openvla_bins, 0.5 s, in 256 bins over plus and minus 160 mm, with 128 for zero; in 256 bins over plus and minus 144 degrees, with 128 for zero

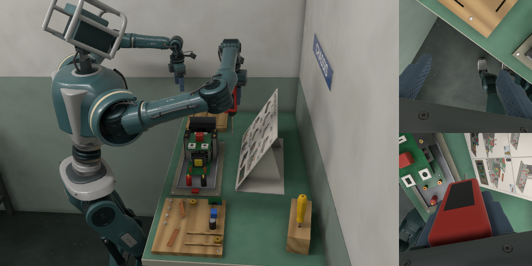R 123 -123 1496, 6 85 52, 97 8 -24, 42. L -98 -233 1923, 5 86 51, 29 48 -83, 84. Base. Camera 995, -4 -86 -51

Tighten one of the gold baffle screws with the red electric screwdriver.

82 109 197 128 127 128 74 128 128 128 128 128 128 195 128 128 128
